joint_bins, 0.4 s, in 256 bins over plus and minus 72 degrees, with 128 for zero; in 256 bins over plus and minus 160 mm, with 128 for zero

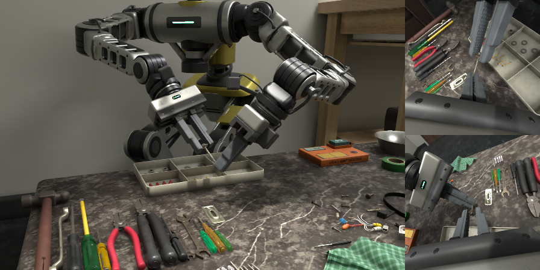R joints 81 -9 -100 61 -91 30 -164, 496 253 528, 23 72 -66, 84 -49 -24, 16. L joints 31 52 -23 86 86 -76 -86, 507 302 497, 29 -55 -79, -94 0 -34, 2. Torso joints 18. Camera 1112 553 739, -87 -42 -27, -44 90 0

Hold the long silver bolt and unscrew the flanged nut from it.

128 128 128 128 127 128 219 66 128 128 128 128 128 128 128 0 129
